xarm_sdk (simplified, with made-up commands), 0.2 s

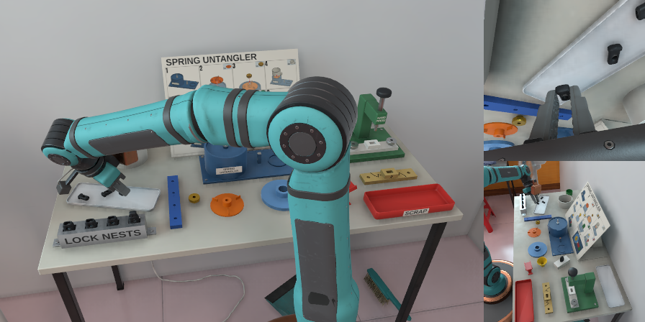R 532 343 60, 21 -41 -89, 88 47 -1, 16. Base. Camera -351 371 771, 74 -30 -60, -38 -93 0
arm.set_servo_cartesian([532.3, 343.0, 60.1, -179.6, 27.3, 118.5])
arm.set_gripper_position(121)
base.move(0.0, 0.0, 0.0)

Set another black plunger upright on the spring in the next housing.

arm.set_servo_cartesian([510.6, 355.1, 80.2, -179.7, 6.8, 130.0])
arm.set_gripper_position(77)
